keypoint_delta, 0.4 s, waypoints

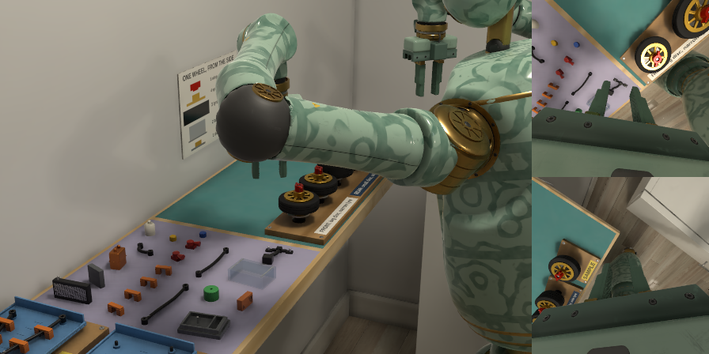R 361 428 1646, 0 100 0, 94 0 35, 29. L -1 428 1143, 0 100 1, 100 0 9, 34. Camera 558, -1 36 93, 100 1 0

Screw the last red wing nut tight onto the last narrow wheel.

R500500500 L498500498499501499499501499
